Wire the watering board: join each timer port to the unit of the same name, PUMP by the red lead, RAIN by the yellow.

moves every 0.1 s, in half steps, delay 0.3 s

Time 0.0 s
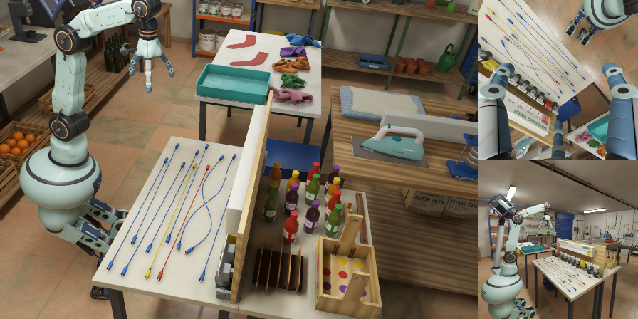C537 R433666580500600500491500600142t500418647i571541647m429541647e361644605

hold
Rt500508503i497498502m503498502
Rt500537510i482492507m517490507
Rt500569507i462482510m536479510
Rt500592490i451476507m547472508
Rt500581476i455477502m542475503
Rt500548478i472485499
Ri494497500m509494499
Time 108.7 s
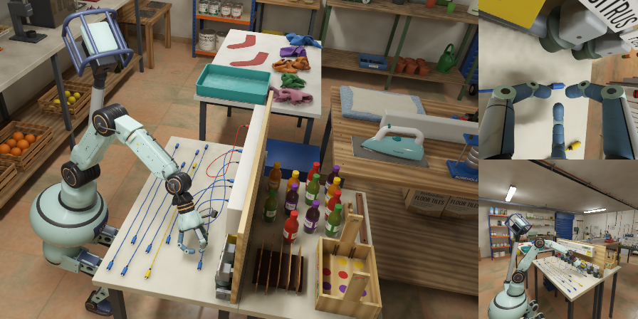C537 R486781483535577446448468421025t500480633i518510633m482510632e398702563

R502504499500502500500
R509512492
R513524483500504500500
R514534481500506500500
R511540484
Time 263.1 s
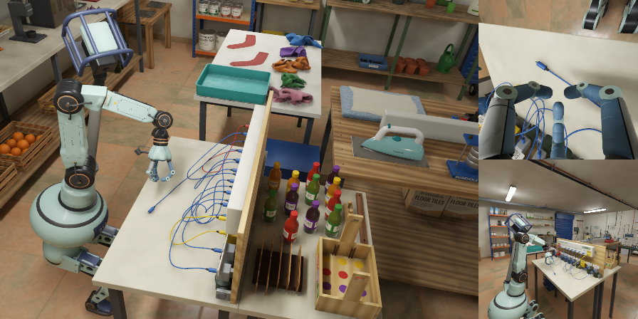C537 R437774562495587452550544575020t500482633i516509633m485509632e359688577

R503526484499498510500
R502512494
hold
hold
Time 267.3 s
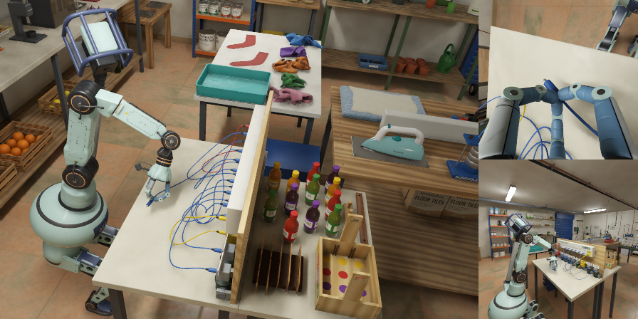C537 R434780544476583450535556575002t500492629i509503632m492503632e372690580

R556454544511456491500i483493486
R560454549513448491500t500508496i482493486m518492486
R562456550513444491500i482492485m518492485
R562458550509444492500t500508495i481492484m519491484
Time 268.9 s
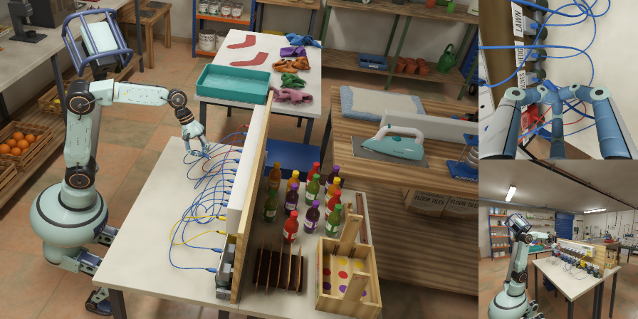C537 R484746583548585479430551550000t500494630i509503634m492503634e369689579

R587476524487466488500
R572486509492480491500
R551494496
R527500493t500511492i477489478m523488478
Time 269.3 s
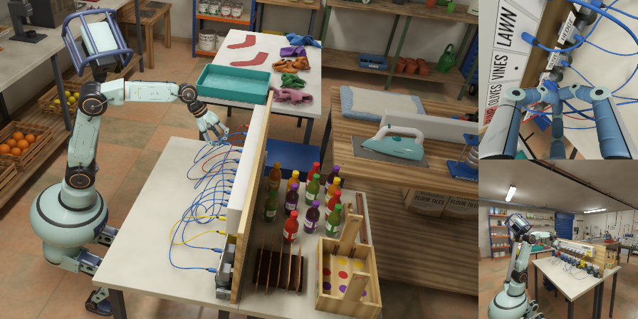C537 R500738592559580488423560521000t500494630i509503634m492503634e379691581

Rt500508495i481492484m519491484
R500500500t500507495
hold
Rt500508495
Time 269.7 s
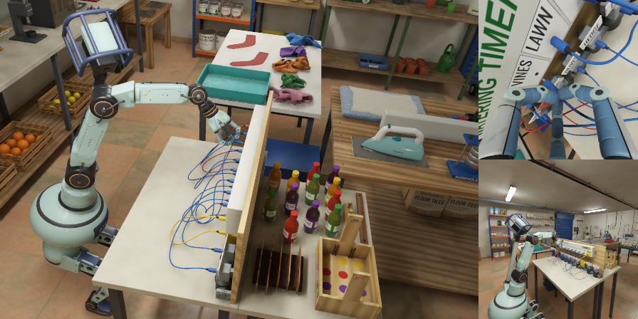C537 R512737593563577491424564512000t500494630i509503634m492503634e388695583

hold
hold
hold
hold
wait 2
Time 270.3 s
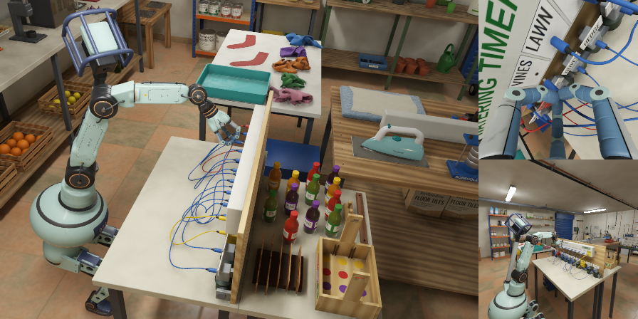C537 R512737593563577491424564512000t500494630i509503634m492503634e388695583

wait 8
R513496500499500502500
R523494499
R524498497501500502500
R518500497
R516500496
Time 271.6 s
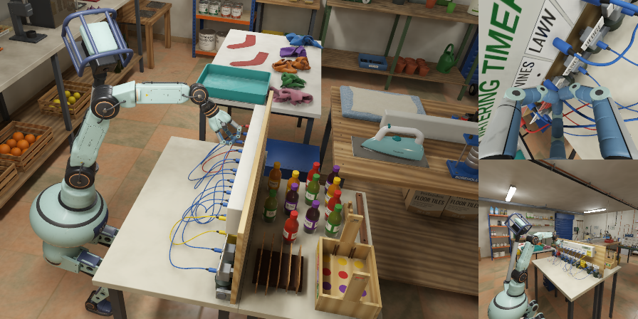C537 R513736593563577490424564512000t500493630i509503634m492503634e389695583

R518500497t500508494i481491483m520490483
R522500496t500510493i479489480m522489480
R525502495t500511492i477488478m523487478
R528504496i476487477m524487477
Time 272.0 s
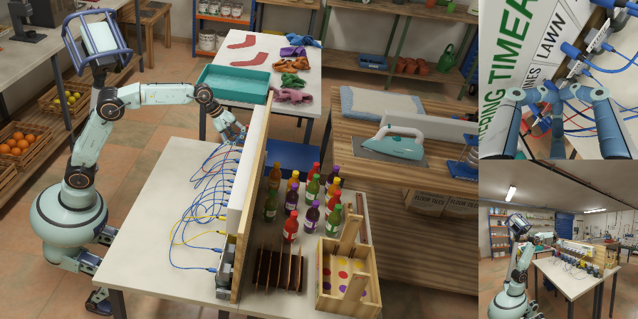C537 R517736592562578491423562512000t500494630i509503634m492504634e394697584

R526504495
R526504495t500510491
Rm525484476
hold
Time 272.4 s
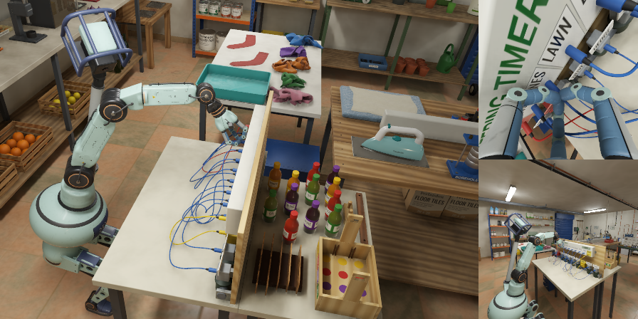C537 R519735592562578491423562512000t500496629i509505634m492506634e397699584

R522506496t500509492
R511506497
R501506498
R500504500
hold
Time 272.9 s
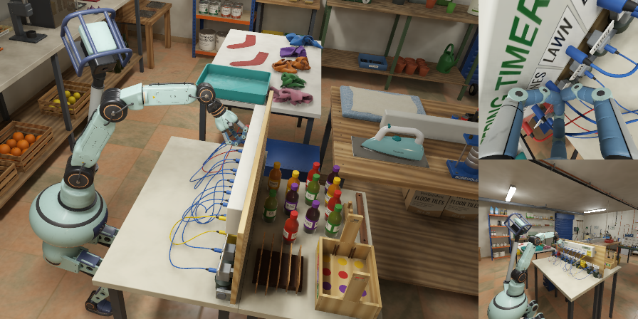C537 R519735592562578491423563512000t500497629i509506634m492506634e397699584

Rt500511491
Ri475487476
Ri476487476
R502502499t500506494i482491483m518490483
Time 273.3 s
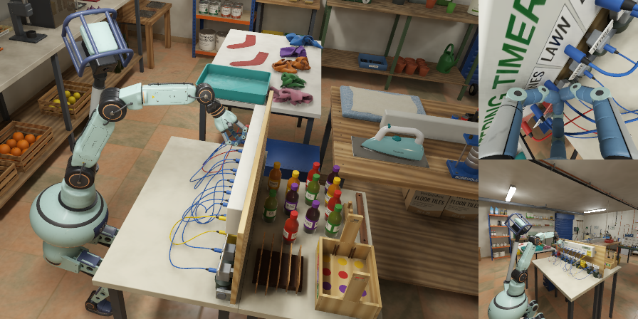C537 R519736592562578491423563512000t500495630i509504634m492504635e395698584

Rt500495500i495498493m504498493
Rt500488503i506504498m494504498
Rt500488503i507506498m492506498
Rt500489504i508507500m492506500
Ri505504501m495503501
Rt500498501i502501501m499501501
Rt500499500i500499500
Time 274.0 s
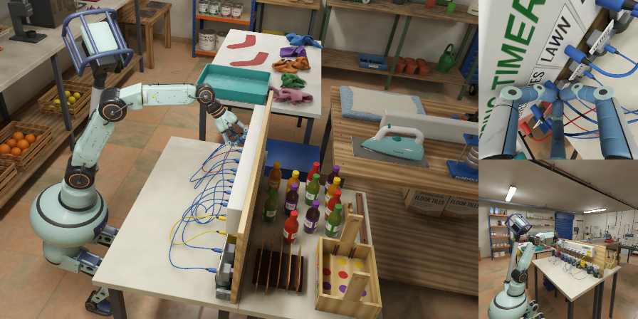C537 R519736592562578491423563512011t500486631i512506632m488506632e395698584

R500494500t500499500
R498486501
R496476501t500498501
R489470501t500493500i505503500m495503499
